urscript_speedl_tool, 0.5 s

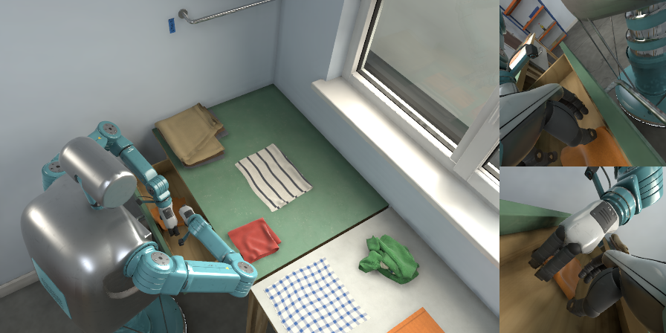R -213 1487 892, -2 96 27, -51 -24 83, 47, tips 15 16 124, 21 78 125, 4 77 125. L -289 1499 857, -8 99 12, -57 -15 81, 31, tips 15 -24 125, 21 -70 125, 4 -70 126. Base. Camera 2218, 3 78 62, 100 -3 0

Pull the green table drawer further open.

speedl(in_tool([0.000, -0.078, -0.091, 0.15, 0.03, 0.05]), a=5) # right
rq_move(131) # right
set_thumb([0.000, 0.000, 0.000]) # right
set_index([0.000, 0.000, 0.000]) # right
set_middle([0.000, 0.000, 0.000]) # right
speedl(in_tool([0.005, -0.039, -0.012, 0.20, 0.02, -0.07]), a=5) # left
rq_move(171) # left
set_thumb([0.000, 0.000, 0.000]) # left
set_index([0.000, 0.000, 0.000]) # left
set_middle([0.000, 0.000, 0.000]) # left
set_base([0.000, 0.000, 0.000])
